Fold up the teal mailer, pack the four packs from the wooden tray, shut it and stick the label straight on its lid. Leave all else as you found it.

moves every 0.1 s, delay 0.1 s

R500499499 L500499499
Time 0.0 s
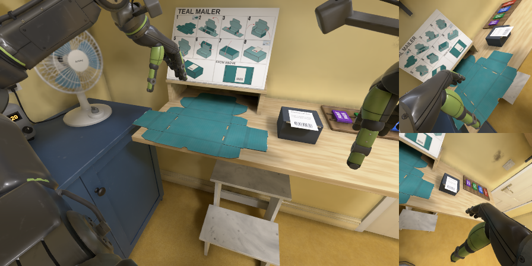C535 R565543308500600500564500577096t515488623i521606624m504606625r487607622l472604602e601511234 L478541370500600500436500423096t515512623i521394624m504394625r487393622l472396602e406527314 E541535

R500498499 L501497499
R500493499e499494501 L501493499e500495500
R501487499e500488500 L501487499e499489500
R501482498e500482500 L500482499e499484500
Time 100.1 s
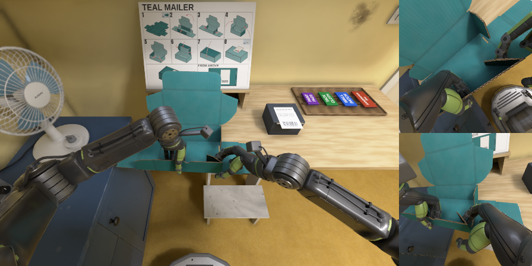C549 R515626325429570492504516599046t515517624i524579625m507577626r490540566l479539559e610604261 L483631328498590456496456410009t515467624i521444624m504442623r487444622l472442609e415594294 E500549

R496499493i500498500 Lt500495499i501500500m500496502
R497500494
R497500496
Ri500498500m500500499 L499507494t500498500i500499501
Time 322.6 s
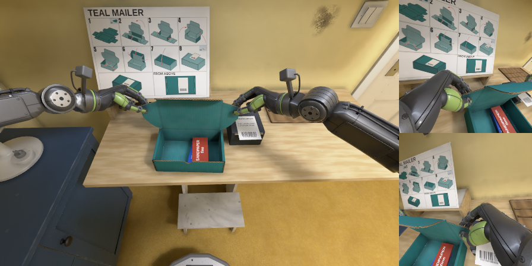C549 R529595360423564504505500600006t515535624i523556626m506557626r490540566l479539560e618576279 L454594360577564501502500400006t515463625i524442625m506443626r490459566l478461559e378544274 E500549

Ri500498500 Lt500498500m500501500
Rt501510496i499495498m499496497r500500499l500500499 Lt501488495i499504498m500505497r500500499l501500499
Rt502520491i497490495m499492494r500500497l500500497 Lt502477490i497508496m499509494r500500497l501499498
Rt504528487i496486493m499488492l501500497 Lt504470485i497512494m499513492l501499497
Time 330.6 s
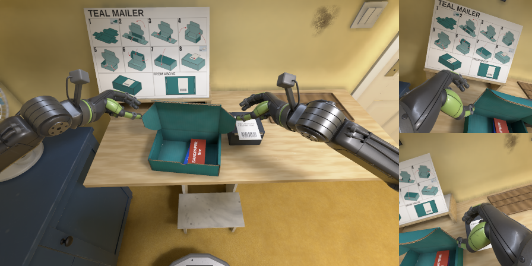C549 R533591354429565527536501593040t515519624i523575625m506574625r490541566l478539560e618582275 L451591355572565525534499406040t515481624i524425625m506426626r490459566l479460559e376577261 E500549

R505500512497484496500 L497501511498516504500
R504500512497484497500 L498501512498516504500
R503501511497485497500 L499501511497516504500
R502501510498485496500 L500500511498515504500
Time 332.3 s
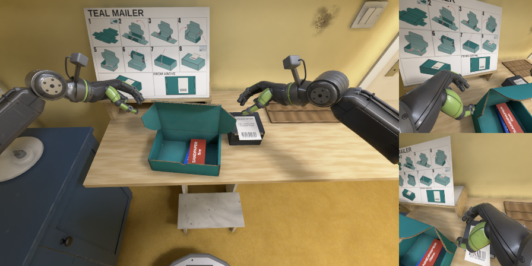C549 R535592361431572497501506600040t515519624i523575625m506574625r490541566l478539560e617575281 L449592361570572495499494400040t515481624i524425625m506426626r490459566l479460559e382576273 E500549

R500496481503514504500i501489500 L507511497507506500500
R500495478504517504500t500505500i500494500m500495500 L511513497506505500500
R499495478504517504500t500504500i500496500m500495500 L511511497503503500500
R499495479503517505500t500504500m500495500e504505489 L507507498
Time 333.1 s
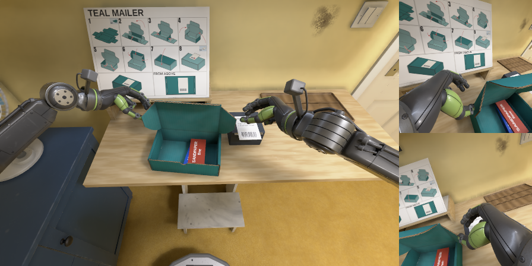C549 R534589347431562537546499589020t515530624i523564625m506565625r490541566l479539559e621579272 L453598361569572495491502400040t515481624i524425625m506426626r490459566l479460559e383580272 E500549

R487507498502510503500t500499500i500501500m500500501r500500501l500500501
R485511505m500501500
R485513508500501500500i500501500
R489510507
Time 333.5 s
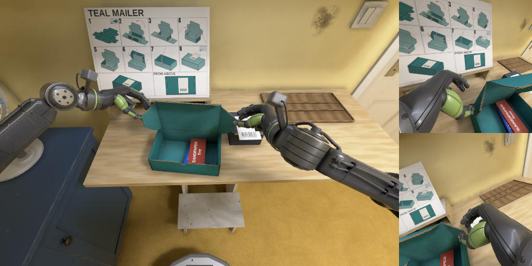C549 R529593347434558547557498582019t515530624i523564625m506564625r490540566l479539560e614589276 L453598361569572495491502400040t515481624i524425625m506426626r490459566l479460559e383580272 E500549

R493506504
R497502501
hold
R500499499
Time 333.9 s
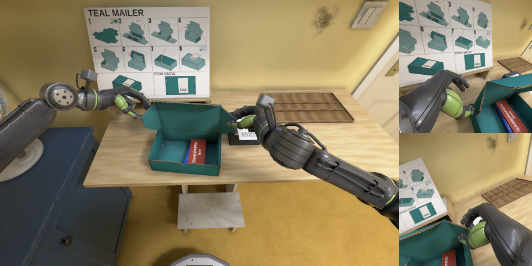C549 R526595349434558547557498582020t515529624i524564625m506565625r490540567l479539560e611592278 L453598361569572495491502400040t515481624i524425625m506426626r490459566l479460559e383580272 E500549

hold
Rt500504500i500496500m500495500
hold
Rt500504500i500495500m500495500
Rt500503500i500495500m500495500
Rt500503500i500495500m500495500
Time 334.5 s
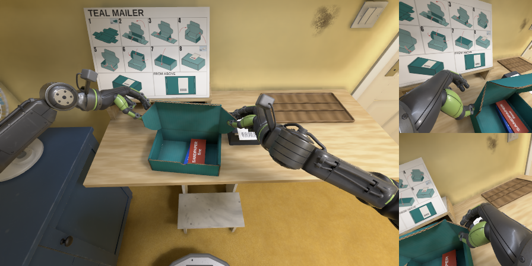C549 R526596349434558547557498582012t515533624i524560625m506560625r490540567l479539560e610592278 L453598361569572495491502400040t515481624i524425625m506426626r490459566l479460559e383580272 E500549

Rt500503500i500495500m500495500
Rt500503500i500495500m500495500
Rt500503500i500495500m500495500
Rt499504501i500496500
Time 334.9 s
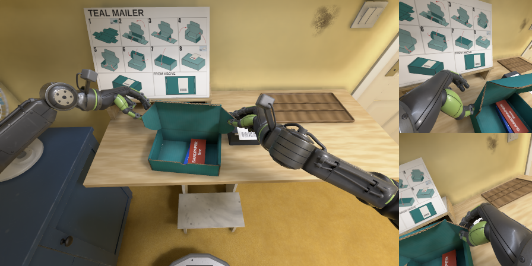C549 R526595349434558547557498582003t516537624i524555626m506554626r490540567l479539560e610592278 L453598361569572495491502400040t515481624i524425625m506426626r490459566l479460559e383580272 E500549

Rt500504499i499497499m500498499r500500499l500500499
Rt501515494i498493497m499493496r500500497l500500498
Rt503524488i497488494m499489493l501500497
Rt503526487i497487493m499487492r500500497
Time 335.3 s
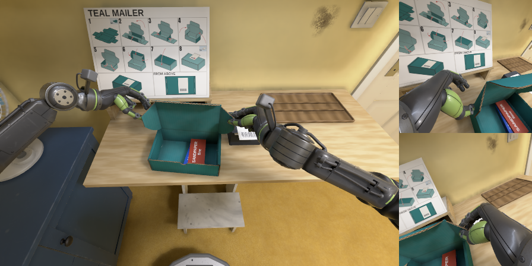C549 R526595349434558547557498582000t515538624i524552626m506552625r490540565l478539559e610592278 L453598361569572495491502400040t515481624i524425625m506426626r490459566l479460559e383580272 E500549

Rt503526488i496486494r500500497l501501497
Ri495487495m499487493r500500497
Rt504527488r500500497l501500498
Rr500500497l500500498
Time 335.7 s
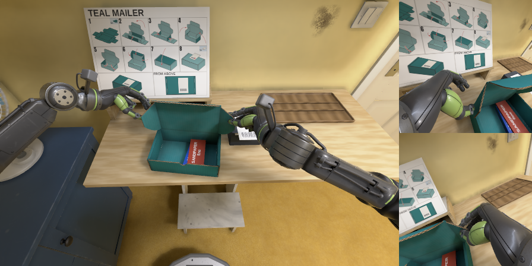C549 R526595349434558547557498582000t515539624i524551625m504551625r490540562l479540556e610592278 L453598361569572495491502400040t515481624i524425625m506426626r490459566l479460559e383580272 E500549

R500499499500501500500 L501499498
R499500497500506501500i498487494r500501497l500500498 L504499494
R497500495501511502500 L507499491e497497497
R495500493501513501500l500501498 L511500490
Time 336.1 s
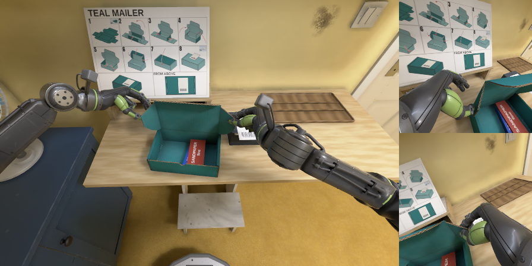C549 R526595349435558550560498580000t515539624i522551625m509551625r490540559l479540553e609593279 L454598360569572495491502400040t515481624i524425625m506426626r490459566l479460559e383580272 E500549

R494500493501513501500e478514512 L514499491
R494500493502511502500r500501499e479512510 L517499493
R493500494502509503500e481512507 L518499496
R495500496501505502500r499501499l500501499 L512499497
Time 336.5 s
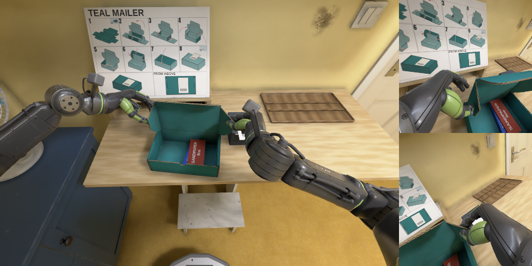C549 R524595347445555562574498567000t515539624i522551625m508551625r490541557l478541551e600599283 L460598357569572495491502400040t515481624i524425625m506426626r490459566l479460559e383580272 E500549

L505499498
hold
Lt501500501
R499499498t502520492i499490496m497489495r500501500 Lt501496501i500505500m500505500
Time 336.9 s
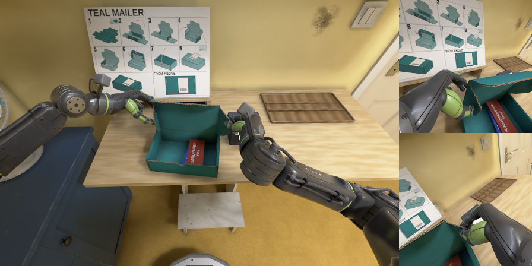C549 R523596346447554565577499564000t515539624i522551625m508551625r490542556l478541551e597601283 L462598357569572495491502400040t514481624i524425625m506426626r490459566l479460559e384581273 E500549

R496500496501502500500t501507498i500497499m499497499 L504499497501500500500t501495500
R493500494501504501500t500499500i500501500m500501500r500499500 L507499495501501500500t501494500i500505500m500506500
R492500494501504501500t500497500i499503500m501503500r500499500 L509499497t501494500i500505500m500506500
R493500496502505501500t500496499i499505500m501505499 L510498499i500505500m500501500
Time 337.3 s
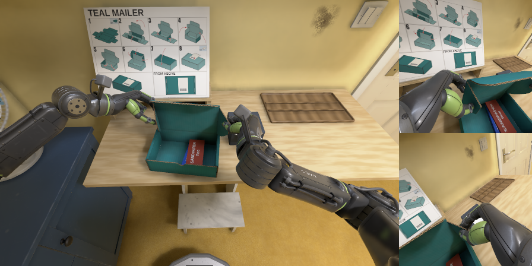C549 R522596345448553567579499562000t516538624i522553626m508552625r490543556l478541551e594603284 L463598356569572495491502400032t514477625i524430625m506430626r490459566l479460559e384581273 E500549

R495500497502505501500t500495500i500509501m500508500r500499504l501498502 L510498501t501493499i500499500
R495500497501505501500t500498500i501507499l501498505 L509498502t502495499
R495499498501505501500t499500501i502504499m498502501r500499507l500499504 L507498502t502494498i500504499m500505498r500500499
R495499498502505501500m498499500l500499506 L506499502t503490498i499508499m500509498r500500497l500500498
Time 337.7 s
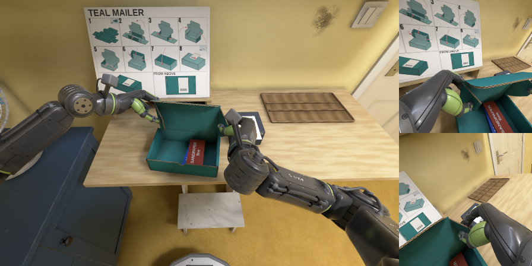C549 R519596344453551572583498556013t515533624i522561626m509561625r490541559l479540553e588605285 L467598357569572495490502401027t513473624i524431626m506431626r490459566l479460559e386582275 E500549

R495500498502506501500i501499499m498498500r500500504 L505499502t503487497i499509498m500511497l501500497
R494500498502506502500t500501500i501498499m498498499r500500502e483508500 L504498501t503487497m500507498r500500497
R494499498502505502500i501497500r500500502l501500502e482510497 Lt502489497i500504499m500506498r500500497l501499498
R495500498502505501500m499498499e482510497 L502498500t501492498i500503500r500500497l500500498
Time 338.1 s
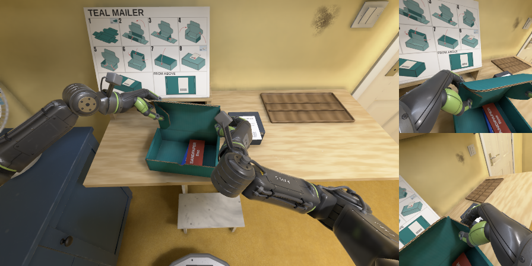C549 R517596344458548577588499548013t515534625i524562625m506561626r490540565l478539559e581608286 L469598358569572495490502400012t515466623i523438624m506438624r490460563l479460557e387582277 E500549

R495500499502505501500i500497500m500498500e483508498 Li500503500m500504499r500500497l500500498
R494499500501504501500e483507497 Lt501495499i500504499m500504499r500500497l500500498
R493499501i499497499m500498500e485506497 Lt501495499i500504499m500505499l500499498
R494499501i499497500e488505497 Lr500499497l500499498
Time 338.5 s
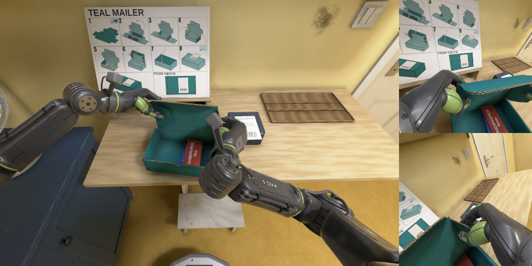C549 R515596344463546581591499542011t515534625i525561625m506559625r490540566l479539560e574612285 L469598358569572495490502400005t514461622i523441624m506441623r490460559l479460554e387582277 E500549

R496499501i499496500 Lm500504499l500499498
Lt502494498i499504499m500504499
Rm501500500 Lr499499499l500499499
Ri499497499m501501500
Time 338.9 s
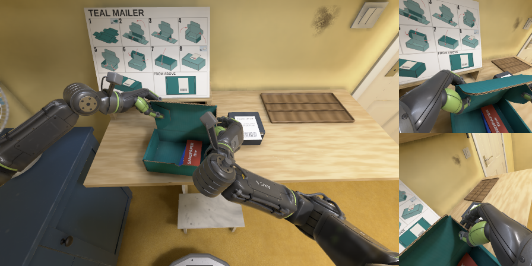C549 R513596344463545581591499541010t515534625i524560626m505558625r490540566l479539560e571613284 L469598358569572495491502400004t514461622i523442624m506442624r491459557l478459552e388582277 E500549

Lr499498499
Rm500501500
Ri500497499
Lt501494498
Lt502491497i500505499m499506498
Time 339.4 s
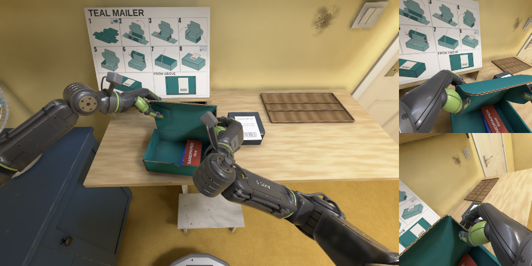C549 R513596344463545581591499541010t515534624i524559626m506559625r490540566l479539560e571613284 L469598358569572495491502400004t514461622i523442624m506443624r490457556l478458551e387582277 E500549

R499499499e496503498 Lt503482493i499509497m499510496
R497499499i499498499e492505496 Lt503481492i499510496
R497499500500501500500e490505496 Lt503480492i498510496m500510495
R497499500e490504497 Lt503480492m500511495
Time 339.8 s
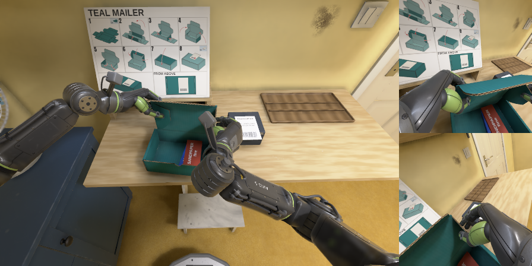C549 R512596344463546581591499541010t515534624i524559625m506559625r490540566l479539560e569614283 L469598358569572495491502400002t514461622i524444624m506443624r490457556l478458551e387582277 E500549

R496499500e492502498 Li498510496
R497498500499500500500i500497499
hold
hold
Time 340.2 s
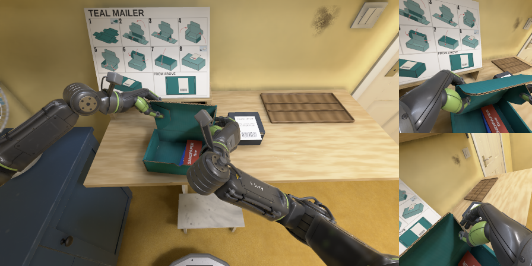C549 R511596345465546581592500540011t515534625i523561626m506559625r490540566l479539560e566616282 L469598358569572495491502400002t514460622i523443624m507444624r490457556l478458551e387582277 E500549

R499499499i500495498
hold
Ri500494498
hold
Ri499493498
hold
Ri498492499
hold
R501499499t499494499i499498499m500506500
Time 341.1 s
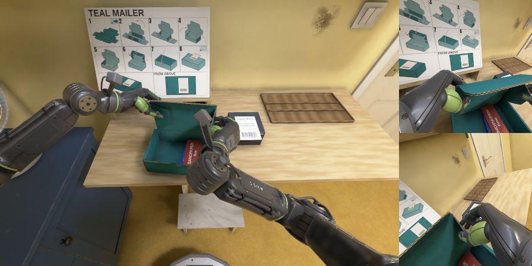C549 R511596345465546581592500540011t515534625i524561626m506559625r490540566l479539560e566616282 L468598358569572495491502400002t514460622i523443624m507444624r490457556l478458551e387582277 E500549

R507499499499495499500t499483499i500506498m500515500
R513499498498492499500t500482498i500509498e519503491
R514498498498491499500t500490500i500514499e517506486
R512498500498490498500t501499501i499512500e518503490 Lt502487496i499507498m499508497
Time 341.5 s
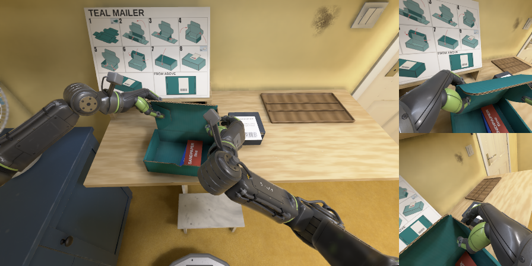C549 R514596344459549577588500547037t515518623i524567624m506573625r490540566l479539560e570616280 L469598358569572495490502400002t514460623i523443624m507444624r490457556l478458551e388582277 E500549

R511498501498490498500i500507501 Lt502488496m499507497
R512498501497490498500i500501501
R518492497497488497500t500501500i501498501 Lt501486495i498509497m499509496
R522487494497485496500
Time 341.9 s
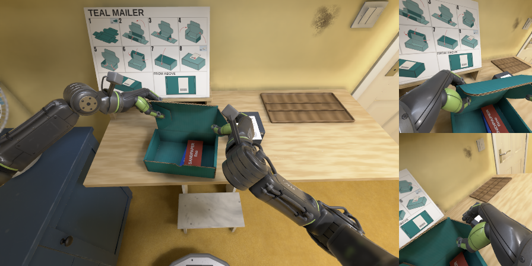C549 R518595344449553568580499561041t515519625i523576625m506574625r490540566l479539560e579616277 L469598358569572495490502401003t514461623i524443625m506443624r490457556l478458551e388582277 E500549

R519489497497483496500e542481495
R514493503497482496500
R510497507497482496500
R509499509497482495500
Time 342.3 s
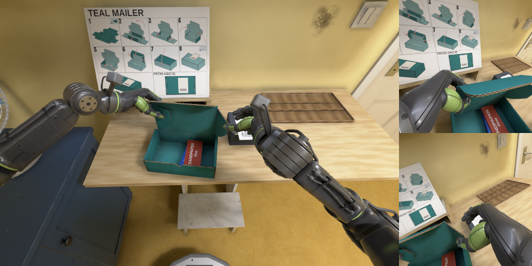C549 R525591344437560550561498579040t515519625i524574625m506574625r490540566l479539560e596608276 L469598358569572495490503400002t514462623i523444625m506444624r490457556l478458551e387582277 E500549

R508499511497482495500
R507500512497482496500
R506501512497481496500
R505501513497481496500
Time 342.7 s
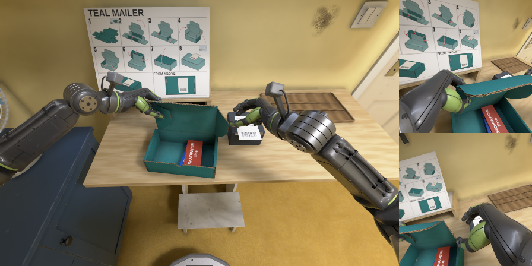C549 R527592349431567528536498593040t515519625i524574625m506574625r490540566l479539560e607599275 L469598358569572495490502400002t514462623i523444625m506444624r490457556l478458551e387582277 E500549

R504501514497482496500
R503502513498484496500
R502501508499490497500
hold
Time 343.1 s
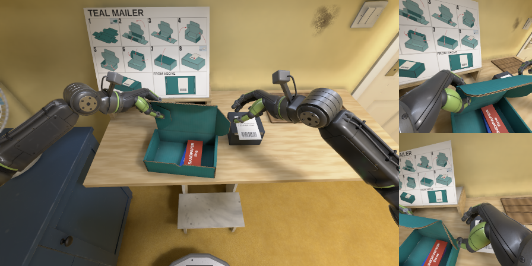C549 R529593354431572508512501599040t515519625i524574625m506574625r490540566l479539560e611591277 L469598358569572495490502400002t514462623i523444625m506444624r490457556l478458551e387582277 E500549

R500499498 Lt502482493i499509496
R500499498500500500500 Lt502484495i499508497
Lt501485495m500508497
hold
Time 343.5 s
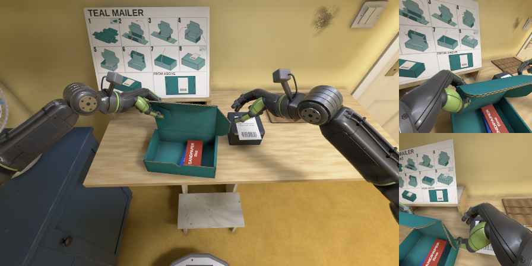C549 R529593354431572506510501599040t515519625i524574625m506574625r490540566l479539560e611591278 L469598358569572495490502400002t514461624i524444625m506444625r490457556l478458551e387582277 E500549

R499501499 Lt502483493i498509496m499509496
R494509501501500500500 Lt501485494i498508497m499508496
R489517502502500500500
R486513496
R486504489 Lt502483493i498509496m500509495
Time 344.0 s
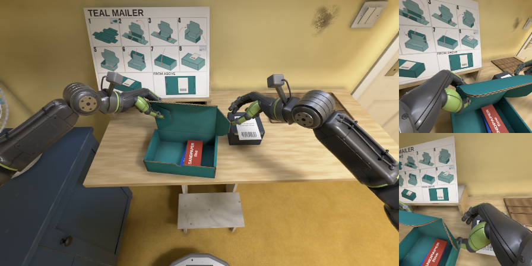C549 R526597355431572507510500600040t515519625i524574625m506574625r490540566l479539560e609593278 L469598358569572495490502400002t514461623i524444625m506444625r490457556l478458551e387582277 E500549

R485500488e495503503 Lt502480492i498511495m500510495
R482500491 Lt502482493i498510496m499509496
R481499496 Lt501485495i499508497m499507497
R482499500
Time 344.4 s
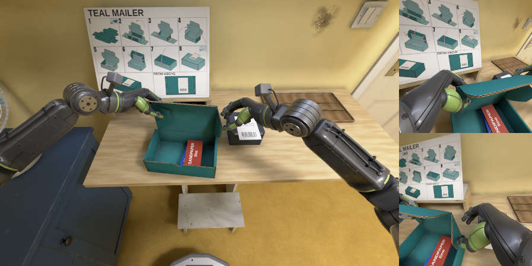C549 R520599351431572508510499599039t514520624i524574625m506574625r490540566l479539560e606596279 L469598358569572495490502400002t514461623i524445624m506444625r490457556l478458551e387582277 E500549

R489499501t501499500 Lt502483493i498509496m500509495
R496499500 Lt501485494i498507497m500508496
Lt502482493i498509496m499509496
Lt501484494i498508497m499508496
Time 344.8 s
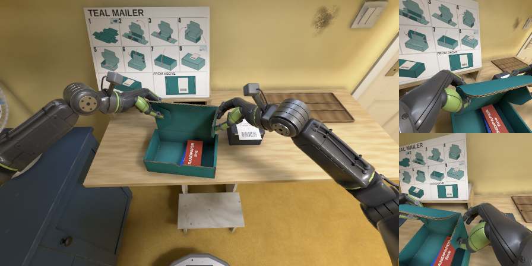C549 R515599351431572507510500599040t514519624i524574625m506574625r490540566l479539560e602597282 L469598358569572495490502400002t514462623i524444624m506444624r490457556l478458551e387582277 E500549

R499499499t501505500i500495500m500495500 Lt502483494i498509497m499509496
R494499499 Lt501485495i498508497m500507497
R489499500t501505500i500495500m500495500 Lt502484494m500508496
R488499502t501505500i500495500m500495500 Lt502481492i498510495m500510495
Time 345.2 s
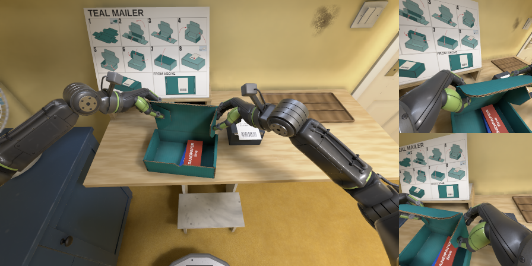C549 R513599351431572507510499599034t514522624i524570625m506570625r490540566l479539560e601597283 L469598358569572495490502400002t513461624i523444625m506444625r490457556l478458551e387582277 E500549

R490499503t501505500i500495500m500501500 Lt502483494i499509496m499509496
R492498503t501505500i500494500m500501500 Lt502482493i498510496m499510495
R494498503t502505499i499498499m500497499 Lt502479491i498511495m499511494
R495499504t502507498i499498499m500495499r500500498l500501498 Lt503478490i497512495
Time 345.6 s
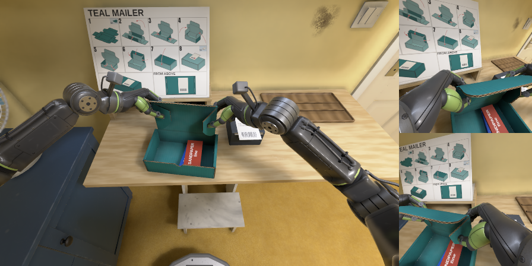C549 R509599353431572507510499599027t513525625i524565626m506569625r490540566l479539560e598598285 L469598358569572495490502400002t513461624i523444624m506444625r490457556l478458551e387582277 E500549

R496499503t502508498i499497499m500493499 Li498512495
R498498503r500500497l500500498
R499498502t502506499i500497499l500500498
R499498501t502507498i500497499m500497499r500501497
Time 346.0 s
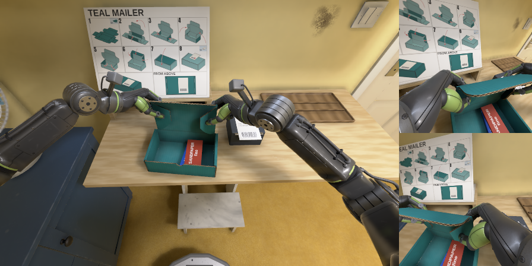C549 R508599354431572507510500599018t514529623i523563625m506563624r490540563l479539558e596598287 L469598358569572495490502400002t514461623i524444624m506444624r490457556l478458551e387582277 E500549

Rt502508498i500496499m500497499l501501498
Rt502509498m500497499r500501498l501501498
Ri500496499m500496499r500501498l500501498
Rt502509498i500496499m500496499r500501498l500501498 Lt502482493i497511496m500509496
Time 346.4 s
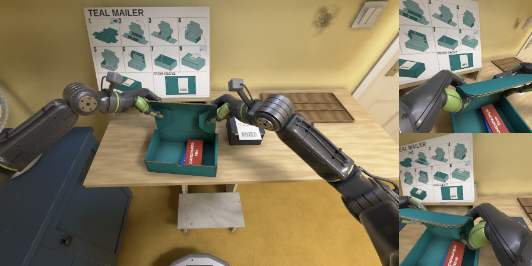C549 R507599355431572507510499599012t514534623i523560624m506561624r490542561l479540555e595598287 L469598358569572495490502400002t514461623i524444624m506444624r490457556l478458551e387582277 E500549

Rt501509498i499495499m500495499r500500498 Lt502480492i497511495m500510495
Rt501510497i499494499m499495498r500500498l500500498 Lt501482493i498510496m500509496
Rt500510497i499494499m499494498 Lt502479492i498512495m499511495
Rt500510496i499494498m500494498r500501498l500500499 Lt502478491
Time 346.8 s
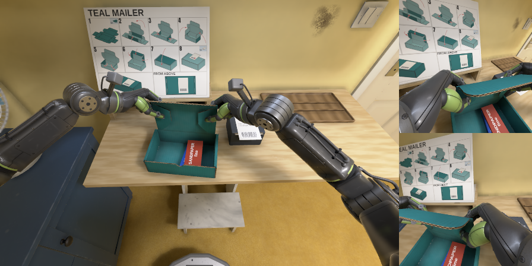C549 R507599355431572508510499599004t515538622i523557624m506557623r490542558l478541553e595598287 L469598358569572495490502400002t514462623i523445624m506444625r490457556l478458551e387582277 E500549

Rt500511496i499494498m500494498l500501499
Ri499494498
Rt500512496 Lm500511494
Ri500493498m500494498r499500499
hold
Ri499493498
hold
Rt500514495m499493497
hold
Lt502483493i498509496m499508496
L500499499499500500500t500494498i499503499m499503499
